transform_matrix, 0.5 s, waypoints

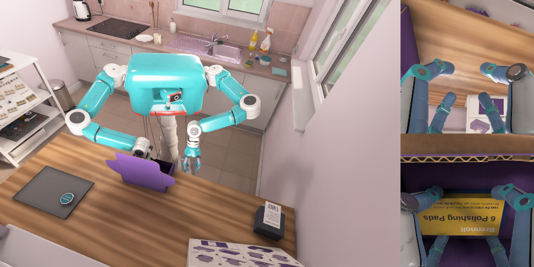R 413 -139 897, 0 -1 -100, 92 38 -1, 80, tips 0 -47 123, 47 0 123, 0 47 123, -47 0 123. L 459 105 979, 42 -6 -91, -54 79 -29, 47, tips 0 30 123, 30 0 123, 0 -31 123, -31 0 123. Base. Camera 1027 -20 1840, -67 17 -72, 15 98 10
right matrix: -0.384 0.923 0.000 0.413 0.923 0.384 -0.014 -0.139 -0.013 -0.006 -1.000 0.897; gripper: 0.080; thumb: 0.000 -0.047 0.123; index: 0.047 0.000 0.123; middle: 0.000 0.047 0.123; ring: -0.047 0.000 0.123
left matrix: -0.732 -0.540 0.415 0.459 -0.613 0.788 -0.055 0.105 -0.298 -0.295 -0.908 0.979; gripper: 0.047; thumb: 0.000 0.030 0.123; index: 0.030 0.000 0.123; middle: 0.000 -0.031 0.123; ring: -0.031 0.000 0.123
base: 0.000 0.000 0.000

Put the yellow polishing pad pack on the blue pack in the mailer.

right matrix: -0.385 0.923 -0.002 0.412 0.923 0.385 -0.014 -0.139 -0.012 -0.007 -1.000 0.897; gripper: 0.091; thumb: 0.000 -0.053 0.123; index: 0.052 0.000 0.123; middle: 0.000 0.052 0.123; ring: -0.052 0.000 0.123
left thumb: 0.000 0.030 0.122; index: 0.030 0.000 0.122; middle: 0.000 -0.030 0.122
base: 0.000 0.000 -0.001
